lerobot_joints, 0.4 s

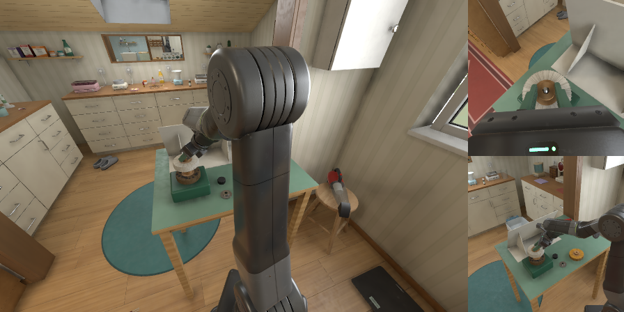R joints -46 21 87 38 41 122, 413 419 194, 9 68 -73, 99 -14 0, 35. Torso joints 394. Base. Camera -86 30 613, 78 26 -57, 32 -95 0
{"j1.pos": -45.7, "j2.pos": 20.9, "j3.pos": 87.0, "j4.pos": 37.8, "j5.pos": 41.4, "j6.pos": 121.6, "grip.pos": 31, "t1.pos": 393.9, "forward.pos": 0.0, "left.pos": 0.0, "turn_left.pos": 0.0}

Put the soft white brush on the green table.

{"j1.pos": -45.7, "j2.pos": 16.4, "j3.pos": 80.7, "j4.pos": 31.5, "j5.pos": 50.1, "j6.pos": 130.6, "grip.pos": 22, "t1.pos": 393.9, "forward.pos": 0.1, "left.pos": -0.2, "turn_left.pos": 0.0}
